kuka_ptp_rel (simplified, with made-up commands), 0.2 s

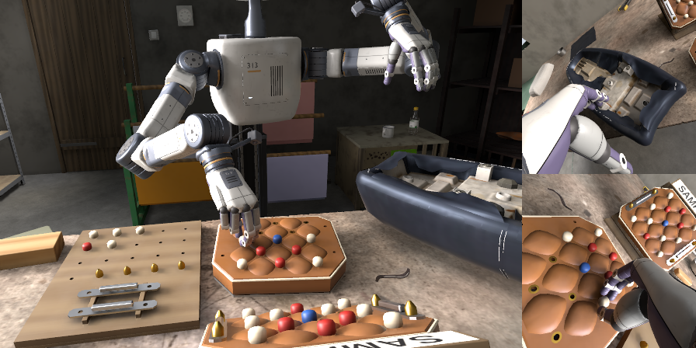R joints 43 38 -29 92 42 -78 15, 644 -274 57, 0 0 -100, 99 17 0, 16, tips 15 30 124, 24 61 125, 6 61 126, -10 41 61, -22 40 55. L joints 92 45 -59 111 69 -102 56, 541 188 311, 0 0 -100, -100 0 0, 96, tips 15 12 123, 21 -106 124, 4 -106 125, -13 -107 122, -28 -104 102. Torso joints 694. Base. Camera 1253 -477 436, -86 35 -36, 38 92 -2

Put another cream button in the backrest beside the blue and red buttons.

R: PTP_REL {A1 0.77, A2 0.27, A3 0.26, A4 0.67, A5 0.52, A6 -1.26, A7 0.20}
R: GRIP(29.5)
R: SET_thumb({thumb_x -0.1, thumb_y -2.6, thumb_z 0.1})
R: SET_index({index_x -0.7, index_y 4.7, index_z 0.2})
R: SET_middle({middle_x 0.0, middle_y 6.8, middle_z -0.6})
R: SET_ring({ring_x 0.1, ring_y 0.1, ring_z 1.9})
R: SET_little({little_x -0.2, little_y 0.0, little_z 1.9})
